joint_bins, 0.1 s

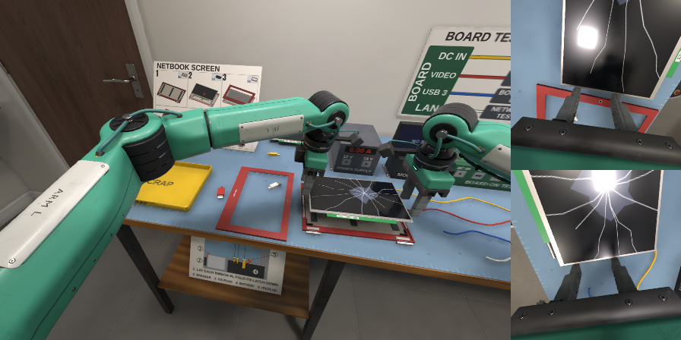R joints 84 65 -75 110 -91 104 -38, 527 -380 910, -1 -7 -100, 99 -13 0, 47. L joints 96 -4 -90 70 -86 95 -24, 596 -134 911, 1 7 -100, -99 13 0, 47. Torso joints 508. Base. Head 0 38. Camera 142 -2 1312, 79 1 -61, 1 -100 0

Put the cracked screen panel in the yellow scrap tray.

128 128 128 128 128 128 128 109 128 128 128 128 128 128 128 109 128 128 128 128 128 128
